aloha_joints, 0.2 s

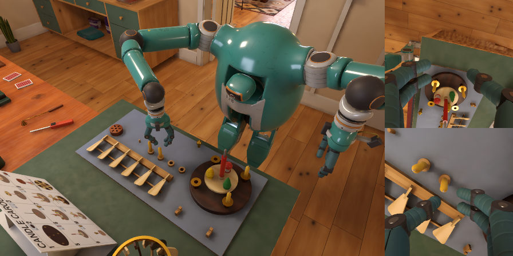R joints 92 61 -78 105 93 -81 -67, 462 -172 118, -1 2 -100, -65 76 2, 22, tips 0 -20 145, 12 19 147, -12 19 147. L joints 92 96 -57 110 -69 102 49, 392 365 306, 0 0 -100, 99 17 0, 50, tips 0 34 145, 12 -33 147, -12 -33 147. Torso joints 467. Base. Camera 946 321 850, -59 -41 -69, -58 81 0
[1.612, 1.676, -1.001, 1.916, -1.211, 1.782, 0.861, 0.39, 0.000, 0.034, 0.145, 0.012, -0.033, 0.147, -0.012, -0.033, 0.147, 1.608, 1.066, -1.368, 1.831, 1.617, -1.406, -1.177, 0.17, 0.000, -0.020, 0.145, 0.012, 0.019, 0.147, -0.012, 0.019, 0.147, 0.467, 0.000, 0.000, 0.000]

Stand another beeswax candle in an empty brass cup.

[1.611, 1.676, -1.002, 1.916, -1.211, 1.782, 0.860, 0.40, 0.000, 0.034, 0.145, 0.012, -0.033, 0.147, -0.012, -0.033, 0.147, 1.597, 1.082, -1.372, 1.830, 1.603, -1.404, -1.195, 0.17, 0.000, -0.020, 0.146, 0.012, 0.019, 0.147, -0.012, 0.019, 0.146, 0.467, 0.000, 0.000, 0.000]
